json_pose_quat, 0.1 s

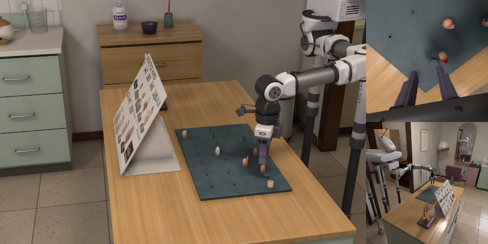R 649 381 86, 0 -1 -100, -63 -77 1, 32. Base. Camera 1308 1527 825, -30 -85 -43, -94 33 0
{"arm": {"position": [0.649, 0.381, 0.086], "rotation": [0.004, 0.942, -0.336, -0.001], "gripper": 0.032}, "base": [0.000, 0.000, 0.000]}

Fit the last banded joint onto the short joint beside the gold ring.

{"arm": {"position": [0.650, 0.425, 0.070], "rotation": [0.000, 0.952, -0.307, -0.001]}}
